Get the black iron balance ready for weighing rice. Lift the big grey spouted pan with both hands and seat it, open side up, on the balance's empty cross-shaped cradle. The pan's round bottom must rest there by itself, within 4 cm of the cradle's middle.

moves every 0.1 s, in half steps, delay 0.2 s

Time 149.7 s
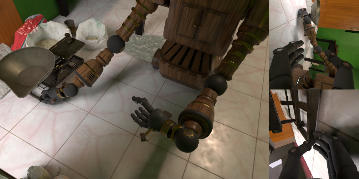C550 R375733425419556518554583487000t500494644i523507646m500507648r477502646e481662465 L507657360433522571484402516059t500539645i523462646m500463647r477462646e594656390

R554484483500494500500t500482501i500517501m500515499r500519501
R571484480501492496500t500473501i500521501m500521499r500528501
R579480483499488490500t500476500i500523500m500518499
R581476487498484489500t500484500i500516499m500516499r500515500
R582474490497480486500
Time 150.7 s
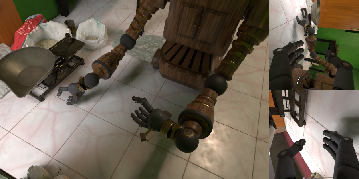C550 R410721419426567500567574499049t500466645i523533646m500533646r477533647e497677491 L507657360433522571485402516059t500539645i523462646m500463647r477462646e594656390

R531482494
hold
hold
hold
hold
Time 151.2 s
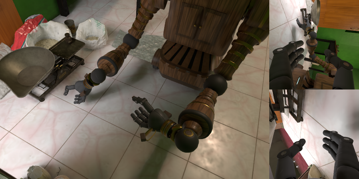C550 R419717417429570497570572502050t500465645i523533646m500533646r477533647e501679495 L507657360433522571484402516059t500539645i523462646m500463647r477462646e594656390

hold
hold
hold
hold
hold
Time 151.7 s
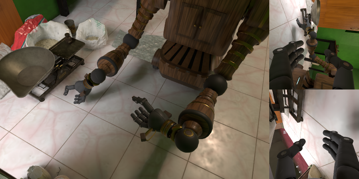C550 R419717417429570497570572502050t500465645i523533646m500533646r477533647e501679494 L507657360433522571484402516059t500539645i523462646m500463647r477462646e594656390

hold
hold
hold
hold
hold
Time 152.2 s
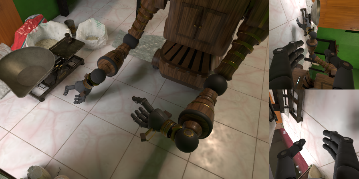C550 R419717417429570497570572502050t500465645i523533646m500533646r477533647e501679494 L507657360433522571484402516059t500539645i523462646m500463647r477462646e594656390

done
